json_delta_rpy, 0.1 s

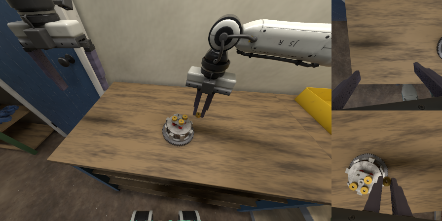R 446 -130 141, 0 0 -100, -38 -92 -1, 18. L 463 269 252, 0 0 -100, 0 -100 0, 128. Base. Head 0 46. Camera 151 0 456, 70 0 -72, 0 -100 0

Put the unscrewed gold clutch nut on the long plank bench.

{"right": {"position": {"x": -4.5, "y": -12.4, "z": -2.3}, "rotation": {"roll": 0.0, "pitch": -0.4, "yaw": -12.0}, "grip": 0.00}}
